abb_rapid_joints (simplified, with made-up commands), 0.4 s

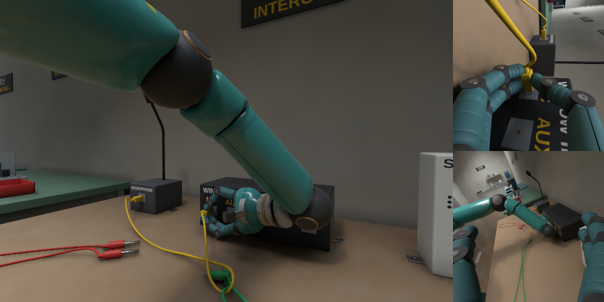R joints 51 50 21 103 -59 80 -108, 480 -215 344, 19 98 -7, 94 -20 -29, 126, tips 0 -75 146, 12 74 147, -12 74 147. L joints 111 27 -128 62 69 -104 -44, 606 327 47, 14 97 -22, 15 19 97, 5, tips 0 9 142, 12 -12 145, -12 -12 145. Torso joints 423. Base. Head 29 2. Camera 180 44 206, 87 48 -3, 48 -88 0
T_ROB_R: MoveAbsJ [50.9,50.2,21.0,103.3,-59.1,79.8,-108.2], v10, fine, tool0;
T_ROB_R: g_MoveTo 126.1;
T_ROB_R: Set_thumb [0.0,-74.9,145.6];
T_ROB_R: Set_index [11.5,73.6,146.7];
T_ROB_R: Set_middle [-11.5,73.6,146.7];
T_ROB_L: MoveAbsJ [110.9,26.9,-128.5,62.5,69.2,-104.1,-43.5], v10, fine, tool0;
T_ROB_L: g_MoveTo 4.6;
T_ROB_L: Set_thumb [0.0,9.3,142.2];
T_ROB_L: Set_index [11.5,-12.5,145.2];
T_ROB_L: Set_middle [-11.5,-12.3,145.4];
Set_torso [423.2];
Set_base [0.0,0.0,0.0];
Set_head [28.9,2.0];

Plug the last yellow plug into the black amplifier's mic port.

T_ROB_R: MoveAbsJ [51.2,50.1,20.8,102.9,-59.2,79.9,-108.4], v10, fine, tool0;
T_ROB_L: MoveAbsJ [109.9,25.3,-128.4,57.2,68.3,-102.5,-46.7], v60, fine, tool0;
T_ROB_L: g_MoveTo 0.0;
T_ROB_L: Set_thumb [0.0,-21.2,121.3];
T_ROB_L: Set_index [11.5,15.5,130.3];
T_ROB_L: Set_middle [-11.5,15.6,130.5];
Set_base [-0.1,0.1,0.0];
